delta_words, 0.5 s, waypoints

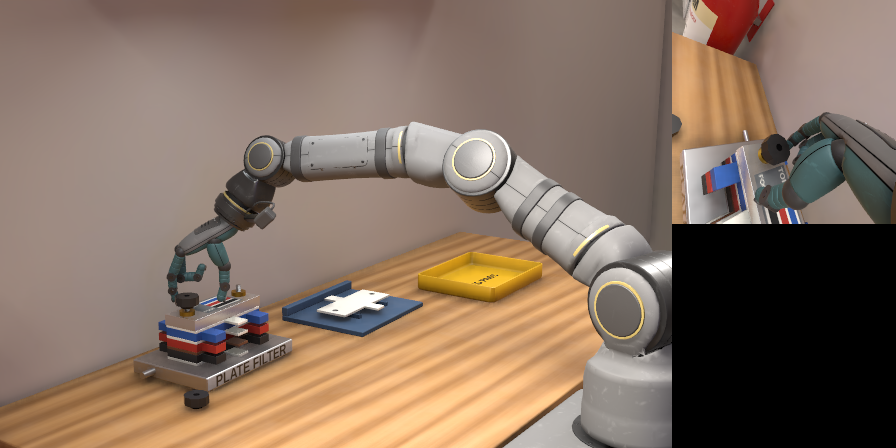R -194 419 1414, 0 100 0, -100 0 -5, 33, tips 13 10 105, 12 74 105, 5 36 62. Base. Camera 1337, 0 22 98, 100 0 0

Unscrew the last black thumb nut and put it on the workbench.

R left 18 down 3 near 11 cw 11 close 6t500504500i501493500m500500500 B500500500
